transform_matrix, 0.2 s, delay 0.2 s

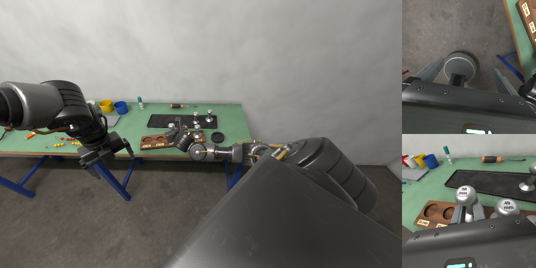R 659 -352 81, 87 -25 -42, -27 -96 0, 17. L 527 -35 209, 0 0 -100, 0 -100 0, 110. Camera 109 -56 661, 51 -48 -71, -69 -73 0
right matrix: 0.406 -0.270 0.873 0.659 -0.110 -0.963 -0.247 -0.352 0.907 0.005 -0.421 0.081; gripper: 0.017
left matrix: 1.000 0.000 -0.001 0.527 0.000 -1.000 0.001 -0.035 -0.001 -0.001 -1.000 0.209; gripper: 0.110

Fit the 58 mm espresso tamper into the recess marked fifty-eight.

right matrix: 0.405 -0.270 0.873 0.658 -0.110 -0.963 -0.247 -0.352 0.907 0.004 -0.420 0.069; gripper: 0.000
left matrix: 1.000 0.000 -0.001 0.526 0.000 -1.000 0.001 -0.035 -0.001 -0.001 -1.000 0.209
